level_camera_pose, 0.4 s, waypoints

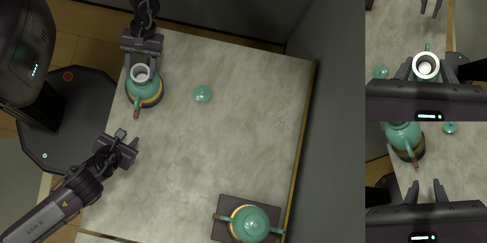R -149 1258 203, 28 81 52, 88 0 -48, 30. L -115 1199 384, -11 78 -62, -98 0 18, 57. Base. Camera 1393, 0 98 20, 100 -1 0
R463814301528581552588500452030 L471800346489578438402500518057 B500500500

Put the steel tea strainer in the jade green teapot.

L471808346489578438402500518051
